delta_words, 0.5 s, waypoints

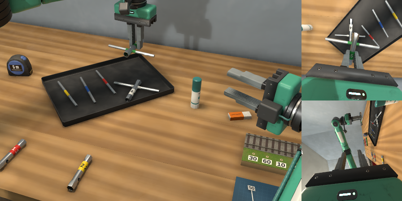R 163 390 572, -75 0 66, 0 100 0, 36. L -45 482 917, -1 100 -1, -90 0 43, 14. Camera 624, 0 60 80, 100 0 0

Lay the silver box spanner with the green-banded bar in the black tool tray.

R down 1 near 1 tipaway 0 L left 24 down 78 away 60 tipaway 1 ccw 8 close 14
